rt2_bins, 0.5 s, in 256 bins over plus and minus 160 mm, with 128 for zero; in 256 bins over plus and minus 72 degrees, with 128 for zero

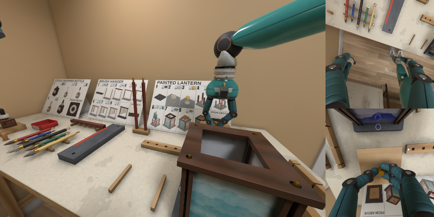R 556 -150 135, 0 -1 -100, 28 96 -1, 4, tips 0 -11 145, 12 9 146, -12 10 147. L 415 419 376, -1 0 -100, 1 -100 0, 126, tips 0 75 145, 12 -74 147, -12 -74 147. Base. Camera 201 7 291, 95 7 -29, 8 -100 0

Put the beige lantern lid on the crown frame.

0 76 143 198 128 127 127 255 128 128 128 128 128 128 128 128 128 128 128 128 128 128 128 0 128 128 128 128 128 128 128 128 128 128 128 128
